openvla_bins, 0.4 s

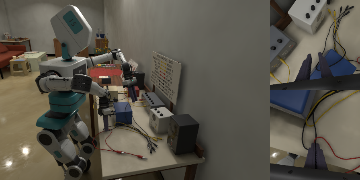R -197 270 1154, 2 95 31, 44 27 -86, 2. L -2 77 1266, 26 95 18, -50 29 -82, 23. Base. Camera 696, 4 -93 -36

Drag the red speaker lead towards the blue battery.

128 128 128 129 127 128 42 128 128 128 128 128 128 46 128 128 128
